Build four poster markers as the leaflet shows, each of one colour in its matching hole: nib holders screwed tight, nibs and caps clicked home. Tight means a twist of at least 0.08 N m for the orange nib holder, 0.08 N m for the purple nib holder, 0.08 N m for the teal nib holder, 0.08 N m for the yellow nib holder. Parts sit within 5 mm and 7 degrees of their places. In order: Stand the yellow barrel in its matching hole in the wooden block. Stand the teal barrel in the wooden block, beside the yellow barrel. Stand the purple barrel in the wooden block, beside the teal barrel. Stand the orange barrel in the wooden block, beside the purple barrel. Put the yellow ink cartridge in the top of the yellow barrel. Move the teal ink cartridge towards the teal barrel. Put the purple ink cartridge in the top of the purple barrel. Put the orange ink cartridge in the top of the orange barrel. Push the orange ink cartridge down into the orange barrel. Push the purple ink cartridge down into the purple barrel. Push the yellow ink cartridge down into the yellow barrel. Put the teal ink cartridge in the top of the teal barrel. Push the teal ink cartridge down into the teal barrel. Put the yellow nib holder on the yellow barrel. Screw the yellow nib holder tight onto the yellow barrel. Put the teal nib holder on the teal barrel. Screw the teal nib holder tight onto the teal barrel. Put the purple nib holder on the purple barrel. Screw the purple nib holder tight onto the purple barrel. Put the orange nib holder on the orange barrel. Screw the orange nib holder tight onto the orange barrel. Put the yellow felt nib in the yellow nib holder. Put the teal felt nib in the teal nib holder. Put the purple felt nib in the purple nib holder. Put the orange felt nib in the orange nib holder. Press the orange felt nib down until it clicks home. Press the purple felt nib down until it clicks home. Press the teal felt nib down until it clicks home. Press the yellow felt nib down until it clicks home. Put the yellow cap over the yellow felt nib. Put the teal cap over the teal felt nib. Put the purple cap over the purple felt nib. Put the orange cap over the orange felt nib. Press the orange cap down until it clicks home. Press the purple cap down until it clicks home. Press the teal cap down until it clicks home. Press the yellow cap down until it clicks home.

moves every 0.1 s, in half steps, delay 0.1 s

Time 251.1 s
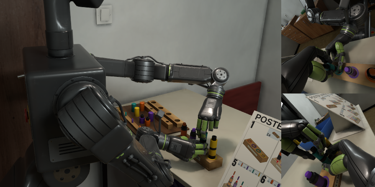C521 R562644495579528555557501418017t516530625i524562625m507561625r490543556l478541551e515623416 L564634496499600500542501591021t517471624i524437625m506434626r490459556l478460552e505579520

L499498498500440500500t499506500i499492500r500500503l500500503
L500498500502408499500t499505500i500495500m500498500r500501504l501501503e424522588
L497498502502394499500t499502500i500498500r500501507l501501506
L494498499500392500500t499500500
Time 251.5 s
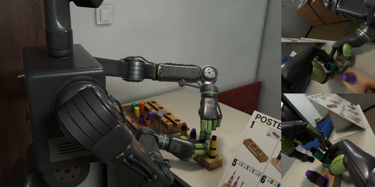C521 R562644496578528556558501418017t515530625i524562625m507562625r490543556l478541551e515623416 L564634497499600501485499599032t516477625i524430625m506430625r490460561l478461555e492583535

L495496496499400498500r500500504e430500560
L497496495499408498500r500500502l500500502
L498498494499414498500r500500502
L498498494499418498500e470508516
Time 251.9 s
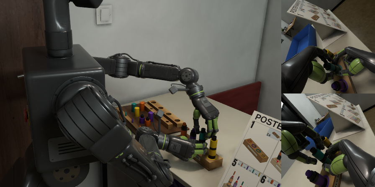C521 R562644496578528556558501418017t515530625i524562625m507562625r490543556l478541551e515623416 L563634496499600500425499566032t515477625i524430625m506430625r490460565l478461559e480582545

L497498495500418500500e480538499
L498498497500410500500e491570477
L501498497500400500500e507576461
L501498497500394500500
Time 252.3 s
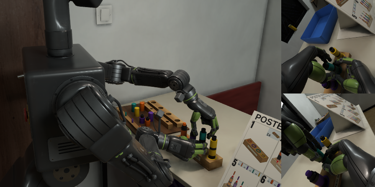C521 R562644496578527556558501418017t515530625i524562625m507562625r490543556l478541551e515623416 L563634495499600500400499506032t515477625i524430625m506430625r490460566l478461559e478594541

L501498497500390500500t500496500i500503500m500504500
L501496497500390500500t500494500i500505500m500505500
L499498496501392502500m500505500
L498500497504426502500t500495500i500505500m500505500
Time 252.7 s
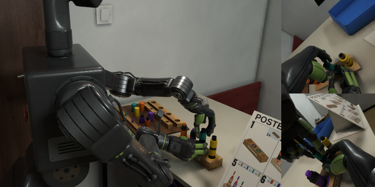C521 R562644496578528556558501418017t515530624i524562625m507562625r490543556l478541551e515623416 L564634495500600499426499433023t515472625i524434625m506434626r490460566l478461559e488601528

L498500497504468502500t500496500i500505500m500501500
Lt500501500i500505500
Lt500497499i499501500m500503499
Lt501491498i499503499m500507498r500500498l501500499
